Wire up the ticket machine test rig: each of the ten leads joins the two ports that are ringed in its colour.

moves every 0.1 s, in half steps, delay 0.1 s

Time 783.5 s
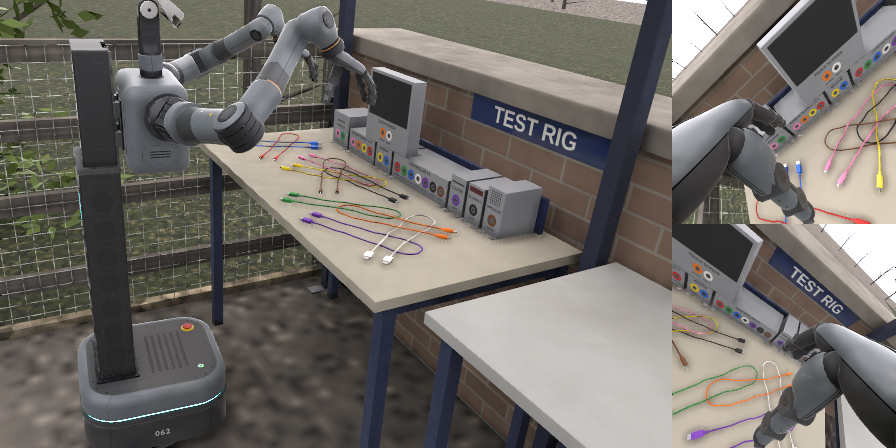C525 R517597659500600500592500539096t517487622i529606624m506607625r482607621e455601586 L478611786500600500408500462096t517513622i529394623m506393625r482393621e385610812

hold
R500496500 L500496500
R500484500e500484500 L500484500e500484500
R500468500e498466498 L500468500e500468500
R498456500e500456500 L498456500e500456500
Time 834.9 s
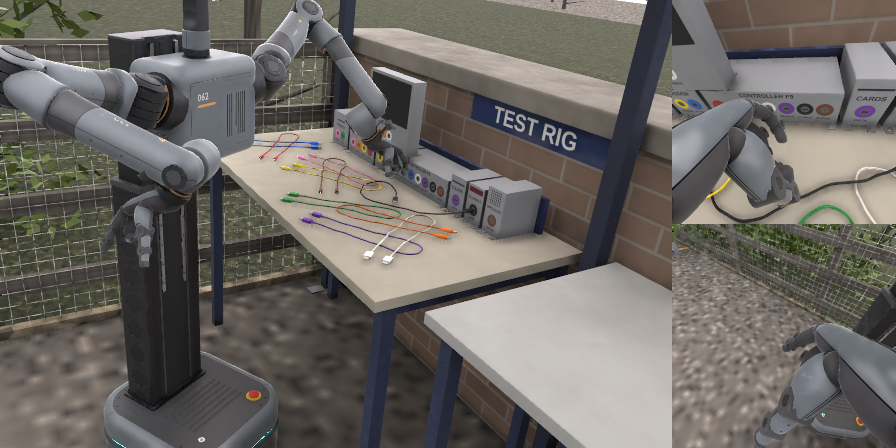C525 R416640500479588458427515567071t517487622i529605624m506544575r487540567e368565512 L563662691529588463437489423017t517477607i526431609m506456575r487459567e483555727

L531492441500542500500
L527494455500532500500
L520498468498524500500
L512498479498516500500
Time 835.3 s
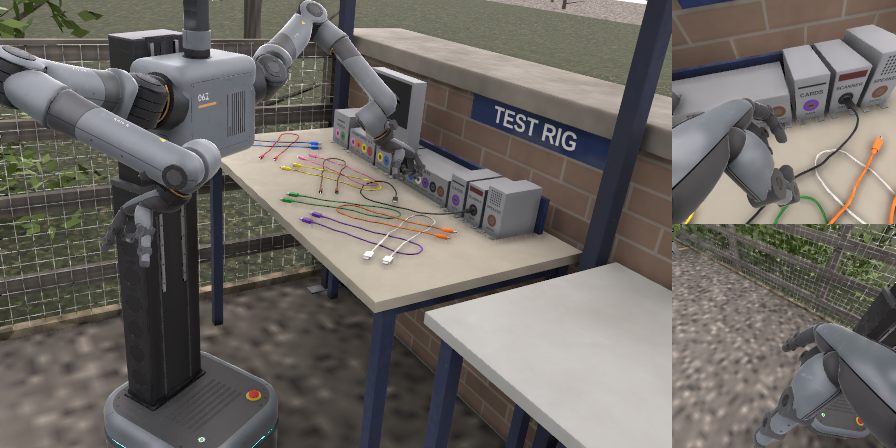C525 R416640500479588458427515567071t517487622i529605624m506544575r487540567e368565512 L568660680518588457419489442017t517477607i526431609m506456575r487459567e487557726

hold
hold
hold
L500500500
B500500501
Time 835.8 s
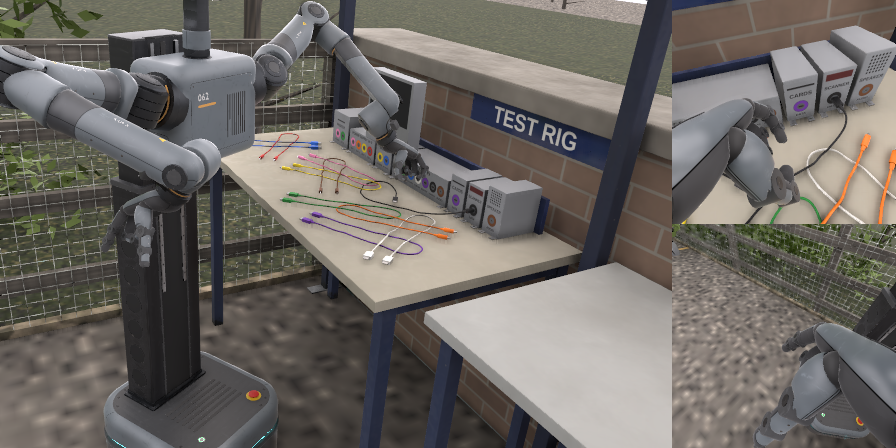C525 R416640500479588458427515567071t517487622i529605624m506544575r487540567e368565512 L569660679517588456417488445017t517477607i526431609m506456575r487459567e487557726

B496500509
B488500525
L498498504 B480499544
R497496506 L493498509 B475499557
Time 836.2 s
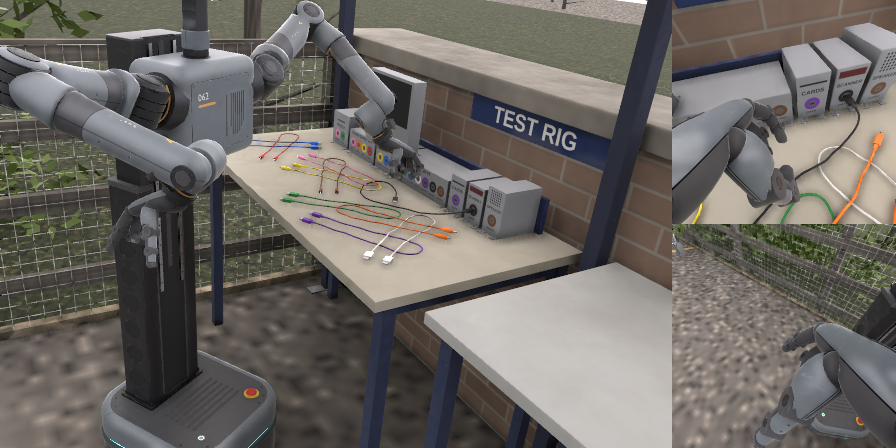C525 R421640502482588457423514562071t517487622i529605624m506544575r487540567e372565512 L562661691520588458421488439017t517477607i526431609m506456575r487459567e477557733

B473498561
B474498557
B478499546
B485499528
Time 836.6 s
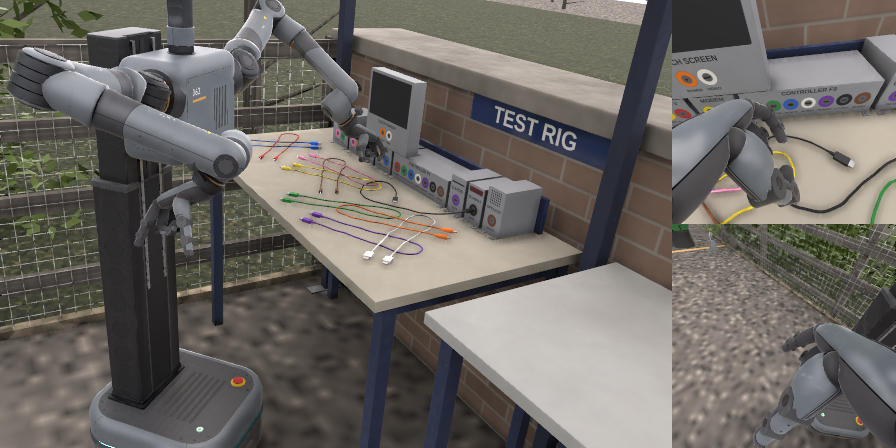C525 R433639511490588454413515547071t517487622i529605624m506544575r487540567e384565511 L538661723527588461433488427017t517477607i526431609m506456575r487459567e448557748

R500502496 B494500511
R500502496 L507500495
hold
hold
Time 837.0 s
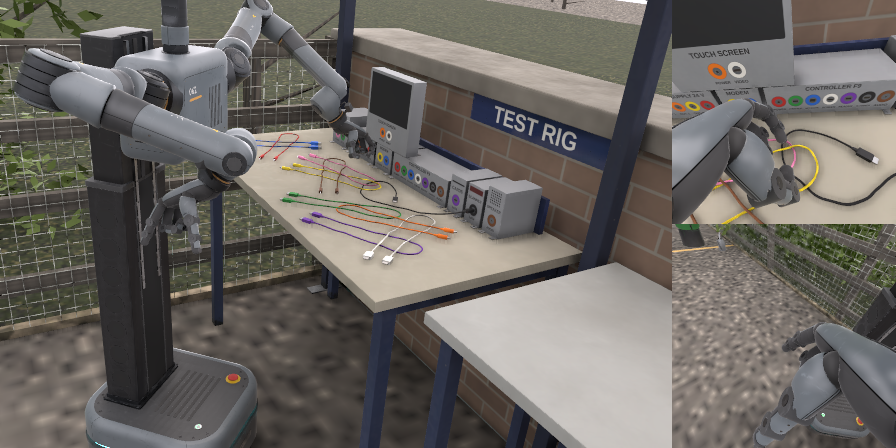C525 R434639512491588454412515546071t517487622i529605624m506544575r487540567e384565512 L535660725528588462435488425017t517477607i526431609m506456575r487459567e444557749

hold
L496498502
hold
hold
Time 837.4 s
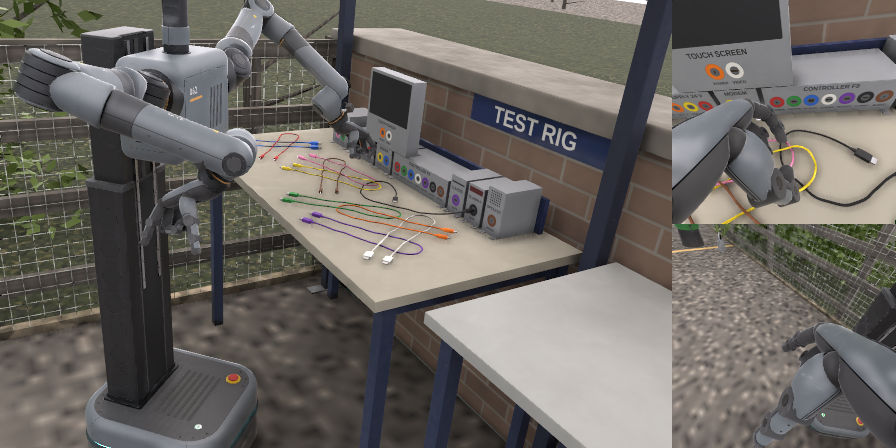C525 R433639512491588454412515546071t517487622i529605624m506544575r487540567e384565512 L535660725528588462434488425017t517477607i526431609m506456575r487459567e445557749

hold
L511500489500508500500
L522500478500520500500
L538504466500532500500
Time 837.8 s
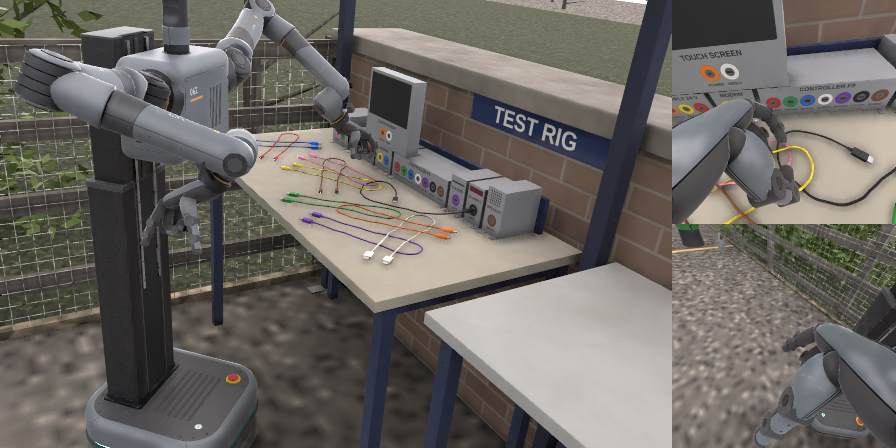C525 R434640512491588454412515546071t517487622i529605624m506544575r487540567e384565512 L537660723526588461431488428017t517477607i526431609m506456575r487459567e445558749

L549508457500540500500
L551512457500542500500
L548514463500540500500
R498500500 L548516465500538498500
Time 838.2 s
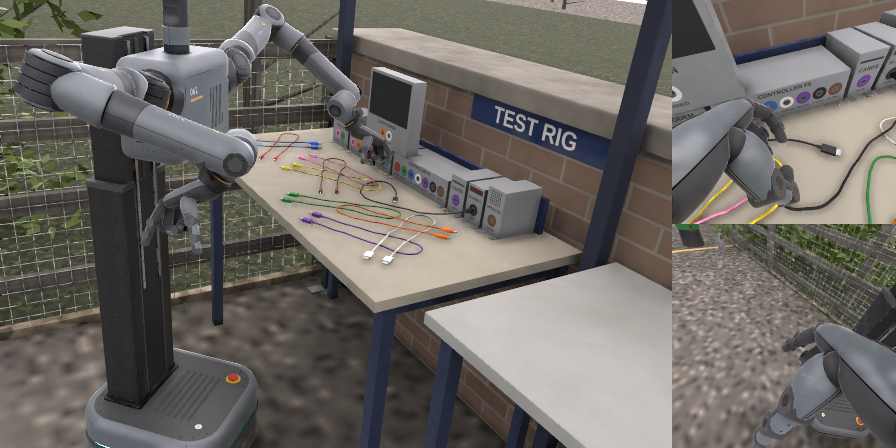C525 R434640512491588454412515546071t517487622i529605624m506544575r487540567e384565512 L548663713511588454412487455017t517477607i526431609m506456575r487459567e454566750

L546520469500536498500
L543526475502534498500
L541528478502532498500e532564500
L532530483500526498500e518578504
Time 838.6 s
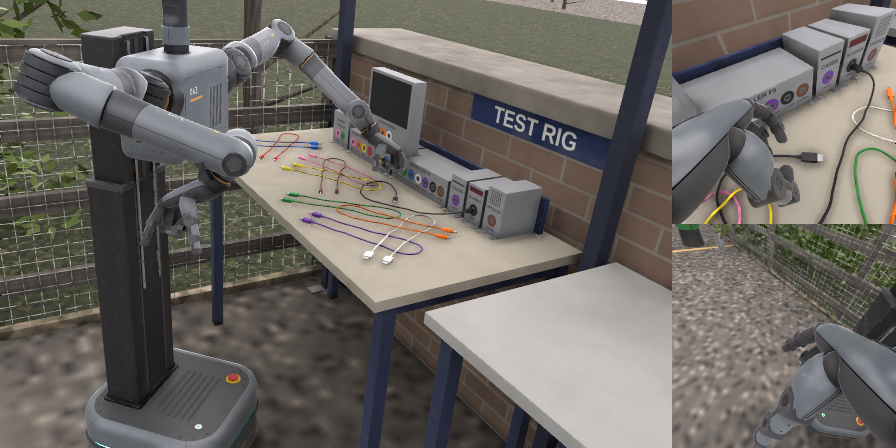C525 R434640512491588454412515546071t517487622i529605624m506544575r487540567e384565512 L556667707500589454403488477017t517477607i526431609m506456575r487459567e461574750

L521532492498518500500e503584506
Re500502500 L521528494498514500500e496596504
L518528500500510498500e490600499
L515530508e491588493
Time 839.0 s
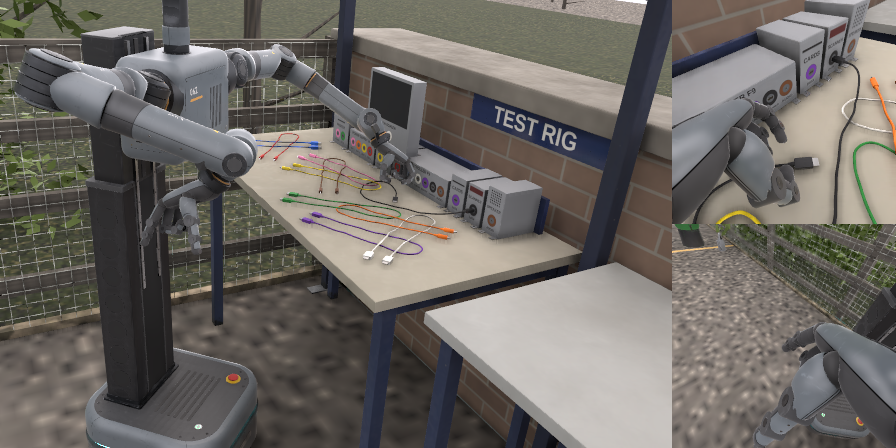C525 R434639512491588454412515546071t517487622i529605624m506544575r487540567e384565512 L562675705494588453401488492017t517477607i526431609m506456575r487459567e462598751

L511524507e493562491
L506512503e501528494
R500500500 Le502506498
hold
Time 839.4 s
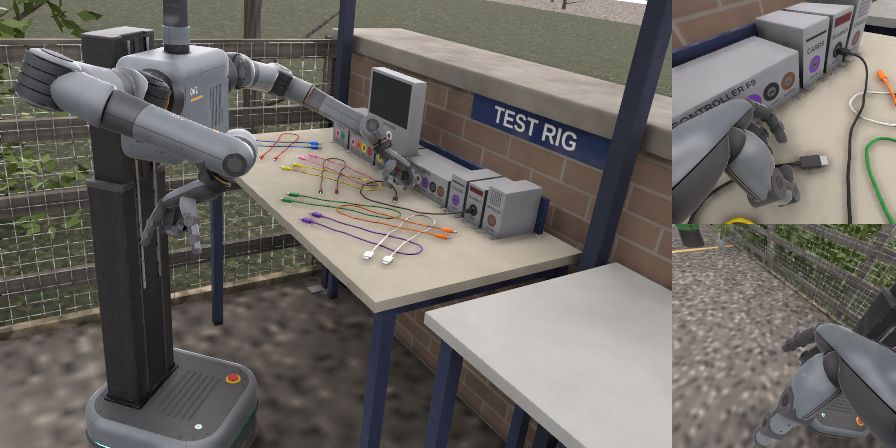C525 R434640512491588454412515546071t517487622i529605624m506544575r487540567e384565512 L563678707494588453401489491017t517477607i526431609m506456575r487459567e461607750

L500498498
hold
hold
L500500496t500499500i500501500
L499500490
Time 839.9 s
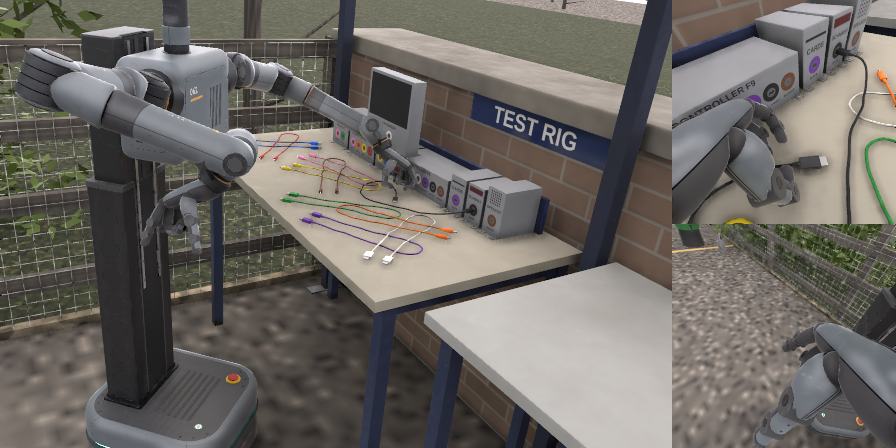C525 R434639512491588454412515546071t517487622i529605624m506544575r487540567e384565512 L563678706494588454401489491017t517477607i526431609m506456575r487459567e461607749

L497502488
L499504490
L499504492500502500500
L499504492
